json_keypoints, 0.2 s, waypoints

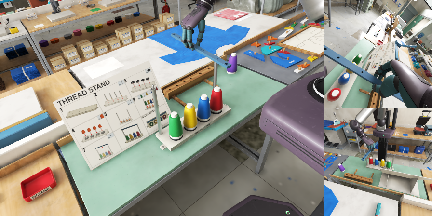R 548 83 333, -1 0 -100, -4 100 0, 15, tips 14 32 124, 24 61 126, 6 62 125, -10 43 56, -22 41 51. Base. Camera -110 528 690, 71 -29 -64, -46 -88 -11
{"arm": {"points": [549.3, 83.1, 453.4, 549.1, 65.3, 333.5, 547.8, 100.0, 333.4], "thumb": [14.5, 31.6, 124.3], "index": [24.1, 61.2, 125.8], "middle": [5.7, 61.5, 125.5], "ring": [-9.9, 43.1, 55.8], "little": [-21.7, 41.3, 50.9]}, "base": [0.0, 0.0, 0.000]}

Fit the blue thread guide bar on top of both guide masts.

{"arm": {"points": [541.6, 92.0, 454.6, 538.6, 82.1, 334.6, 543.0, 102.1, 334.6], "thumb": [16.0, 49.6, 118.3], "index": [21.9, 51.4, 122.6], "middle": [5.4, 52.6, 121.8], "ring": [-10.2, 42.5, 55.8], "little": [-21.3, 41.3, 50.9]}, "base": [0.0, 0.1, 0.000]}
